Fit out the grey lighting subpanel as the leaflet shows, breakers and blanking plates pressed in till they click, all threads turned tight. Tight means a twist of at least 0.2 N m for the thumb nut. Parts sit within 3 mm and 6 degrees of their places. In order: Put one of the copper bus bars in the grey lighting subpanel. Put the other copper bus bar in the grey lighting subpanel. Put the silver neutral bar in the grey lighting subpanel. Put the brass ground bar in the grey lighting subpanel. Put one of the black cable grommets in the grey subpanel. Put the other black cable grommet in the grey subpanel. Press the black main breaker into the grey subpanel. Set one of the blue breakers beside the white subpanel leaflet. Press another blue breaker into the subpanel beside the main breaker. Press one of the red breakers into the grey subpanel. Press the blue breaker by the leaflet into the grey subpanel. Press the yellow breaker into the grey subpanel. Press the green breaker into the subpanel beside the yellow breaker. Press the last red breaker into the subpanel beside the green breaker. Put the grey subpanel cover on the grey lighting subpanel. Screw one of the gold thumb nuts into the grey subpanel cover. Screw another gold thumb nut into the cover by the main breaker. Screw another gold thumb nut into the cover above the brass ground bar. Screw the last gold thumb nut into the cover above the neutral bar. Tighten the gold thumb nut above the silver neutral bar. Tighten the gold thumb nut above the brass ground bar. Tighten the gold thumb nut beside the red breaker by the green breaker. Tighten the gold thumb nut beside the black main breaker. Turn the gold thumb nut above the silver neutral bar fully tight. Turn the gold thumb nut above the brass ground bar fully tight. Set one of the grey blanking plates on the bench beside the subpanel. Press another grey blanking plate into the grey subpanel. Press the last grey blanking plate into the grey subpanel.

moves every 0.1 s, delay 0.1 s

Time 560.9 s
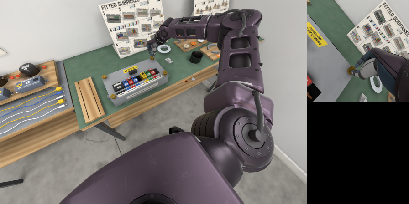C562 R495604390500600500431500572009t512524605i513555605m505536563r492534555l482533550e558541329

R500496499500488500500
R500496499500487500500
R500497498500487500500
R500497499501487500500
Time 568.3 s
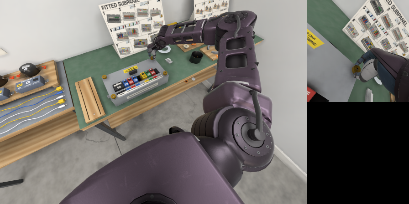C562 R495610390500600500447500585008t505524603i515552605m506538553r491536547l482535543e556542330

R502499501500512500500
R501499500501514499500
R501499500501512499500
hold
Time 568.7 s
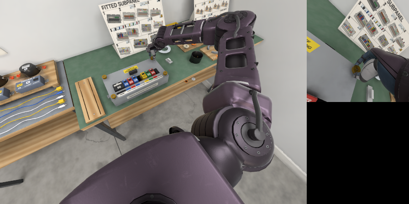C562 R495610390500600500460500592008t505525603i515552605m506538553r491536547l482535543e555542330

hold
hold
R502499500500505500500
R502499500500509500500
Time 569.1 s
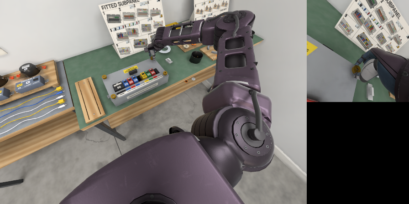C562 R495610390499600500464499593008t504525603i515552605m506538553r491536547l482535543e555542330

R501499500500512499500
R501499500500511499500
R502499500500508499500
R502499500
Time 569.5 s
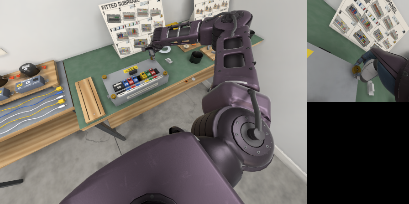C562 R495610390500600500475500597007t502525603i515551604m506538553r491536547l482535543e554542331

hold
hold
R502499500500506500500
R502499500500509500500
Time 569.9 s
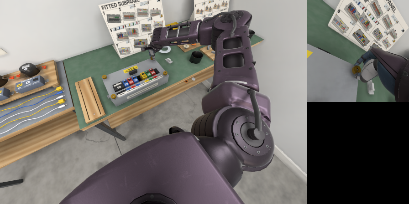C562 R495610390499600500477500597007t502525603i515551604m506538553r491536547l482535543e553542331

R502499500500511499500
R502499500500511499500
R502499500500508499500
hold
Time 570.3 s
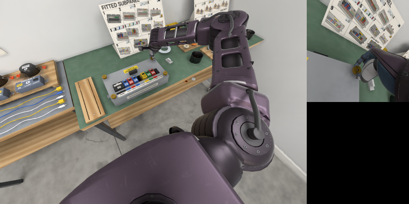C562 R495610390499600500488500599006t499525602i516550604m506538553r491536547l482535543e552542331

hold
Rt519529488i502477488
Rt508510498i500492497
Rt500499500i500501500
Rt501496500i500503500
Rt502495500i500505500
Rt509486501i499516501m500499504r500500501l500500501
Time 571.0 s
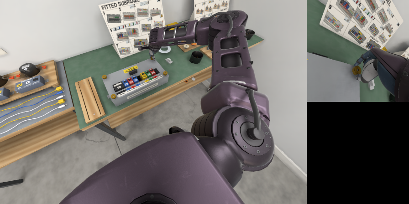C562 R495610390500600500489500599010t498523602i516553604m506538553r491536547l482535543e552542331

R501499498t511488502i497518501m500498506r500498505l500498505
Rt510493502i496512500m500499507r500499504
Rt507499501i498502500m500500505l500499502
Ri499497500m500501504r500499503l501500501
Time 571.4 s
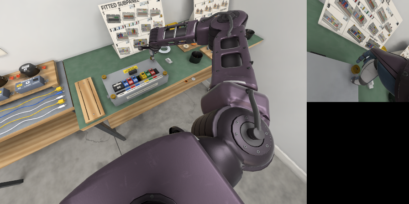C562 R495610390500600500490500600029t509511604i513569605m506536559r491535551l481533547e551542331

Ri500497500l501500501
Rr500499503
Rl500500501
Rr500500502l500500502
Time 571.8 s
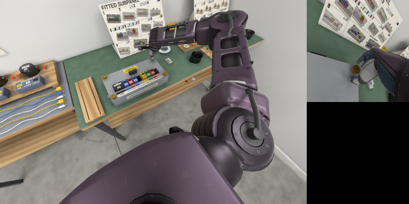C562 R495610390500600500490500600027t512512604i513566605m506537562r491533554l482533549e551542331

R501497499
R508491502500496500500e508493497
R519484507500491500500
R536485514500482500500
R550490519500475500500
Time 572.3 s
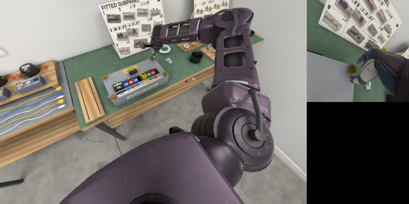C562 R500606392500600500482500598027t512512604i513566605m506537562r491533556l482533550e558540329

R556495523500473500500
R553497523500474500500
R539508517501479500500
R524524510501486500500
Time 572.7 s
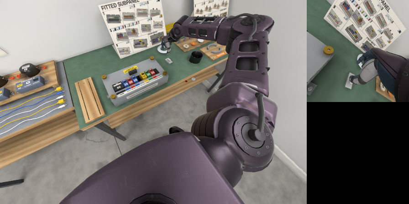C562 R521605401500600499449501586027t512512604i513566605m506537562r491533556l482533550e565545325

R511530503
R503525500
R500513499501499500500
hold
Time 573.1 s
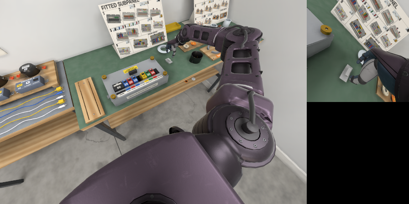C562 R526615403500600500442500581027t512512604i513566605m506537562r491533556l482533550e564551326

hold
hold
hold
R499509498
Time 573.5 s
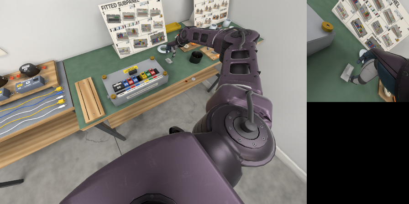C562 R526616403500600500441500581027t512512604i513566605m506537562r491533556l482533550e564551326

R499518498
R499521498
R499516498
R499508498
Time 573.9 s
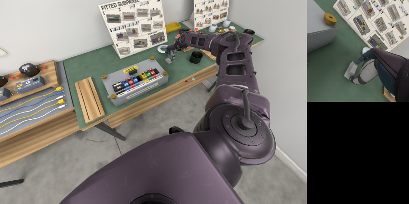C562 R526623403500600500441500581027t512512604i513566605m506537562r491533556l482533550e562555326

hold
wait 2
Rt501511500i500490500
Rt501504500i500496500r500500499
Rt501504500i500497500r500501500
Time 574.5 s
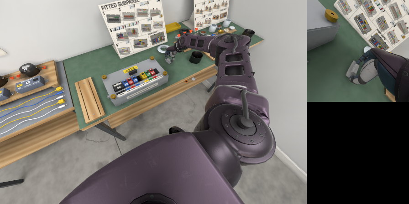C562 R526624403500600500441500581020t512516604i513561605m506537562r491533556l482533550e562555327

Rt500503500i500495500
Ri500496500
Ri500495500
Rt500501500i500499500
